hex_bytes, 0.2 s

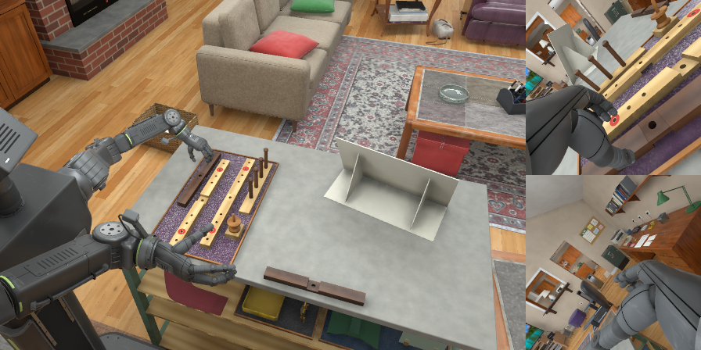R -86 628 477, 89 1 46, 46 15 -88, 81, tips 13 -10 103, 18 89 104, 3 90 105, -11 90 102, -24 88 86. L -256 1088 1260, 13 99 -5, -93 13 34, 51, tips 13 -8 105, 18 -71 106, 3 -71 105, -10 -72 102, -23 -70 93. Base. Camera 1165, -1 68 73, 100 1 0

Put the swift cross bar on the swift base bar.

8008008008008008000008008008008008008008008008008008008008008008007F581083C7FD80B80B5E8800800800800800800800800800800800800800800800800800800
